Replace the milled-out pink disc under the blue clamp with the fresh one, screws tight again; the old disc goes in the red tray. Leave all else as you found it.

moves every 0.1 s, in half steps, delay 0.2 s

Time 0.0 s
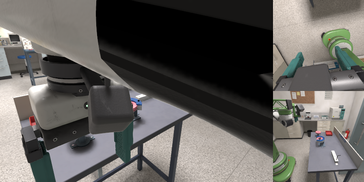C522 R488553289500600500577500564094e552515241

hold
R500496500
R500488500e500488500
R500476500e500476500
R500464500e500464500
R500454500e500458500
R500448500e499454502
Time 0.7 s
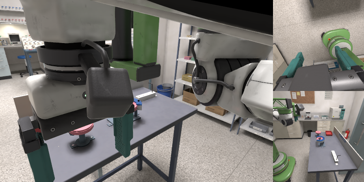C522 R488549289500600500577500564094e552512241

R500456500e500460500
R502460501e500462500
R502460501e500460500
R500462500e500460500
R500460500e500460500
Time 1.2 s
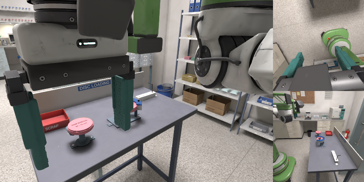C522 R488536289500600500577500564094e552499242

R500460500e500462500
R500462500e500462500
R500462500e500462500
R500462500e500462500
R500464500e500464500
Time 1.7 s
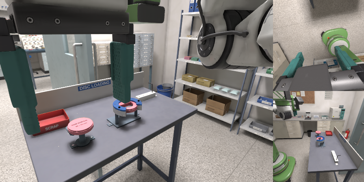C522 R488526289500600500577500564094e552489242

R500464500e500464500
R502464501e500464500
R502462501e500462500
R500460500e500460500
R500460500e500460500
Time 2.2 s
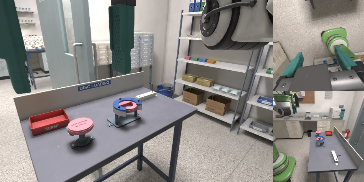C522 R488516289500600500577500564094e552479242

R500464500e500462500
R500472500e501468498
R500484500e501480498
hold
hold
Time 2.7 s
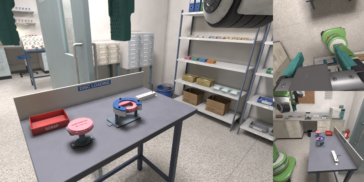C522 R488508289500600500577500564094e552470241

hold
hold
hold
B502498500
B510491500
B520481500
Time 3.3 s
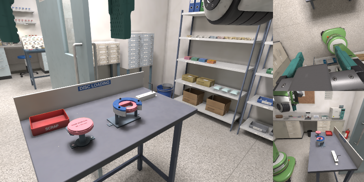C522 R488508290500600500577500564094e552470242

B528473500
B531470500
B530472500
B525477500
B516485500
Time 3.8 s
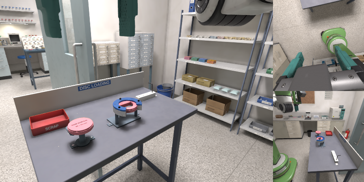C522 R490508310500600500577500564094e554470262

hold
hold
hold
hold
hold
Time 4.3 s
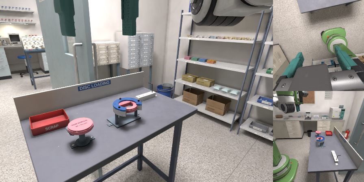C522 R490508315500600500577500564094e554470267

hold
R489516521500500500460
R477536545500500500460
R464556569500500500460
R457568584e399510510
R451574590500500500460e388510517
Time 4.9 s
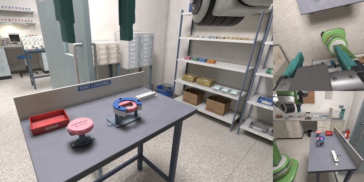C522 R487513321500600500577500564094e544472267

R452574592500498500460e380520526
R452574592502498501460e381526536
R452574592
R453574591
R452574592500498500500
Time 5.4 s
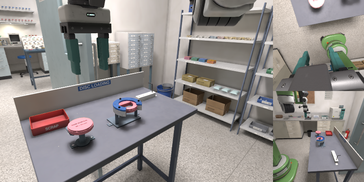C522 R475531343501600500576500565054e519475273

R455572595
R460570598501498503500e404540574
R468568600501498503500e412536580
R475566605502498501500e422562588
R488564610502496501500e432582590
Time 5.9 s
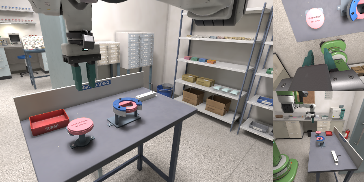C522 R464551368501600500575500566032e490486290

R500556613
R513550614499498502500
R525544615500496500500
R537536615
R548528612502498501500e467528609
